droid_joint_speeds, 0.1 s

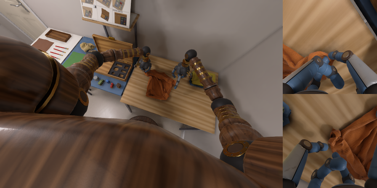R joints 37 44 -76 82 45 -97 -52, 691 -169 91, -7 0 -100, 0 100 0, 22, tips 0 -20 177, 140 0 161, 0 22 179, 26 0 113. L joints 38 58 -100 78 59 -75 -44, 700 180 31, 0 0 -100, 1 100 0, 1, tips 0 8 177, -26 0 114, 0 -13 180, -140 0 160. Torso joints 492. Base. Head 18 69. Camera 92 18 931, 34 11 -93, 31 -95 0

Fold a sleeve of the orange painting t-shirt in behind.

[-0.08, -0.02, 0.06, -0.07, -0.02, 0.02, 0.17, 0.89, 0.000, 0.000, 0.000, 0.000, 0.000, 0.000, 0.000, 0.000, 0.000, 0.000, 0.000, 0.000, 0.00, 0.00, 0.00, 0.00, 0.00, 0.00, 0.00, 1.00, 0.000, 0.000, 0.000, 0.000, 0.000, 0.000, 0.000, 0.000, 0.000, 0.000, 0.000, 0.000, 0.000, 0.000, 0.000, 0.00, 0.00, 0.00]
